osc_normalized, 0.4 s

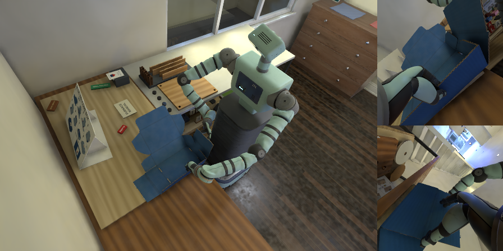R 417 1 896, 99 8 -8, -6 97 22, 81, tips 13 -9 104, 18 87 105, 3 89 106. L 584 134 869, 1 -11 -99, -5 99 -11, 0, tips 12 -36 102, 14 -45 103, 1 -46 105. Base. Camera 1027 531 2050, -42 -45 -79, -80 60 9

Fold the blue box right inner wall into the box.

[0.109, 0.005, 0.015, 0.028, 0.040, -0.058, -1.00, 0.000, 0.000, 0.000, 0.000, 0.000, 0.000, 0.000, 0.000, 0.000, 0.005, -0.029, -0.004, 0.000, 0.000, 0.000, 1.00, 0.000, 0.000, 0.000, -0.005, 0.010, -0.009, 0.000, 0.000, 0.000, 0.000, 0.000, 0.000]
